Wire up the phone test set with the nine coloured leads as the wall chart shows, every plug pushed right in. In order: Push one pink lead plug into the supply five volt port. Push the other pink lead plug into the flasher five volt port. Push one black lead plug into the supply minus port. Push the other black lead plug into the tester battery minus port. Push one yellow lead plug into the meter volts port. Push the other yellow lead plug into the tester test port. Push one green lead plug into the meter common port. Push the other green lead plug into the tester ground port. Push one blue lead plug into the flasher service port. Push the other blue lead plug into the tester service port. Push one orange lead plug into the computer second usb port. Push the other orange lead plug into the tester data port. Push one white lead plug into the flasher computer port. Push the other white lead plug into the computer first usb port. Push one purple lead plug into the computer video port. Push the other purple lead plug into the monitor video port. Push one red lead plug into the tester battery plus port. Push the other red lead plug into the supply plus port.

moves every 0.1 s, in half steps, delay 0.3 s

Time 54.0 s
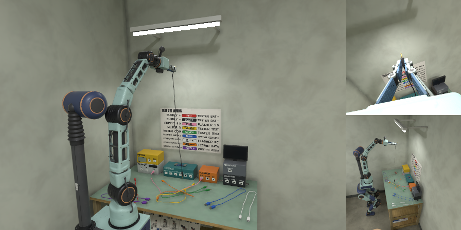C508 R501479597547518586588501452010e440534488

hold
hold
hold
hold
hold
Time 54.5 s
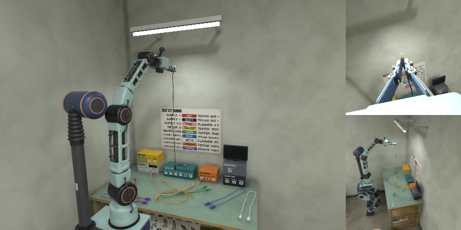C508 R501479597547518586588501452010e440534488

hold
hold
hold
hold
hold
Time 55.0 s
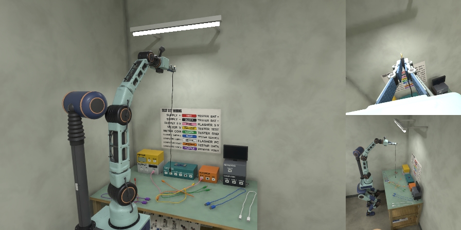C508 R501479597547518586588501452010e440534488

hold
hold
hold
hold
hold
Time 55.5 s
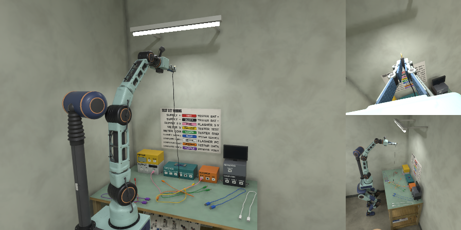C508 R501479597547518586588501452010e440534488

hold
hold
hold
R505500496
R510500490500502500500
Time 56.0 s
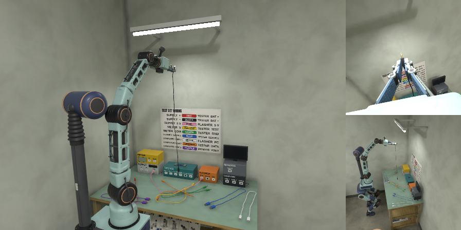C508 R501479597547518586588501452010e440534488

R516502482498506501500
R520502477498508501500
R523502474498508501500
R523504474498508501500
R524504476496508501500
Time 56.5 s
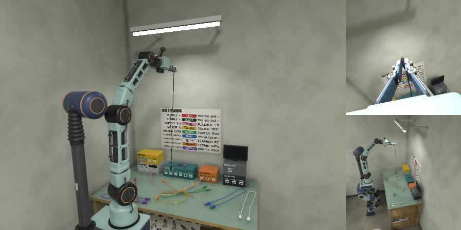C508 R503479595549518585586501450010e440534487

R523502477496508501500
R523502477498508501500
R522502476498508501500
R522502476498508501500
R524508476497508502500
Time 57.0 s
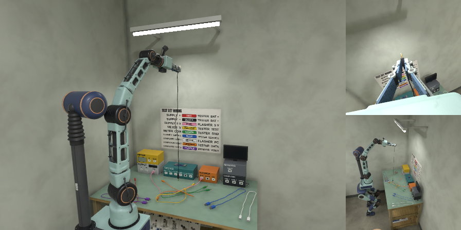C508 R510480588555521581583500444010e440534487

R523526477492508506500
R522548476484508512500
R523578477475508520500
R524600479470506526500
R521606484468506527500
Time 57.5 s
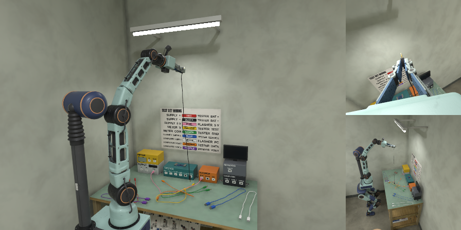C508 R515482582560525576579500438010e440534486

R516596488471504525500
R508570494478502517500
R502542499486502511500
R497526500491500507500
R498520501492500506500
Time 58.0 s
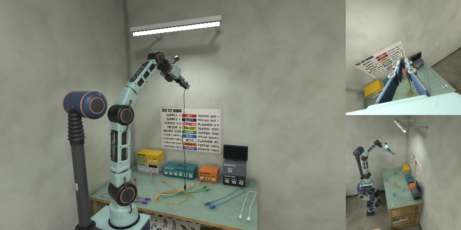C508 R521507577555554563575501434010e444534489

R503520500493500508500
R501520502495500506500
R501520502494500505500
R497522500492498506500
R486538505489496509500
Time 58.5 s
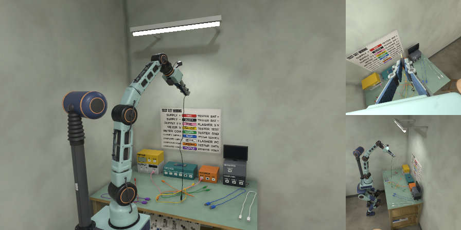C508 R521515577550565557575501433010e447535492

R471556512484492512500
R449578522479488516500
R435598528475484520500
R429606530473482521500
R429606530474482518500
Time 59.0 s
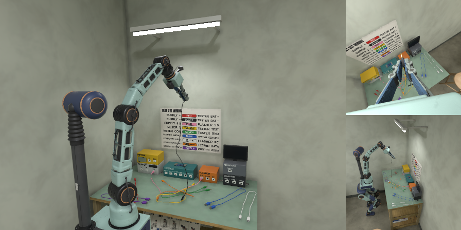C508 R518524579544573552577500436010e448535493

R427610537477482516500
R428608541481482512500
R432606546486480508500
R433606550492480506500
R433604554495482504500
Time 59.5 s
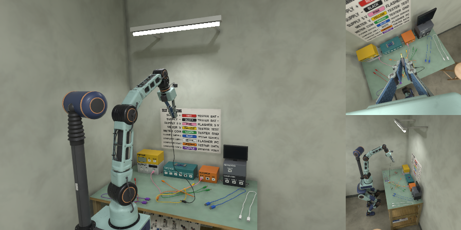C508 R498555588522590538587500450010e446535494

R435604556498482501500
R437606559500482500500
R438604561501484502500
R440604562501488502500e521506530
R438604564503490500500e528510539
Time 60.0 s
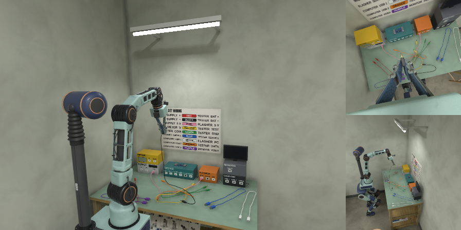C508 R482582601514593534593499464010e445535496

R441602564503492500500
R439604568503494500500
R443604570502496499500
R443604570
R444602571
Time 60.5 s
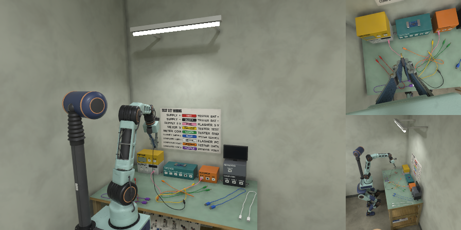C508 R465610618509593536597500475010e451537506

R445602573
R448602576503504500500
R449600575503506500500
R453596572503508500500
R455594573503510500500
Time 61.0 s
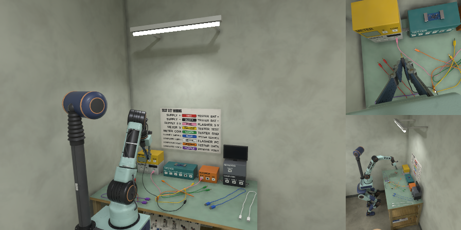C508 R449638637509593536597500477010e454547529

R458592573503514500500
R464584571503514500500
R482570568504510499500
R502556564504506499500
R515534555
